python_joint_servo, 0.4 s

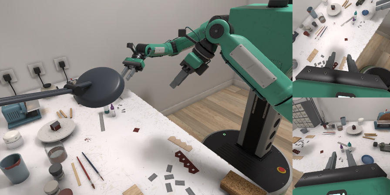R joints 5 62 -1 116 -115 40 1, 615 -396 161, 83 37 -42, 40 -92 -1, 32. L joints 69 19 -52 110 -123 94 7, 597 -19 261, 44 -40 -80, -86 -46 -24, 38. Torso joints 549. Camera 998 427 560, -45 -74 -51, -83 55 -7
right.servo_j([0.082, 1.082, -0.025, 2.027, -2.001, 0.699, 0.022])
right.gripper.move(0.032)
left.servo_j([1.197, 0.327, -0.902, 1.917, -2.152, 1.643, 0.114])
left.gripper.move(0.038)
torso.move(0.549)

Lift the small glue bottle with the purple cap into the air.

right.servo_j([0.246, 0.867, -0.235, 1.876, -2.259, 0.701, 0.038])
left.servo_j([1.314, 0.128, -1.050, 1.618, -2.078, 1.763, 0.136])
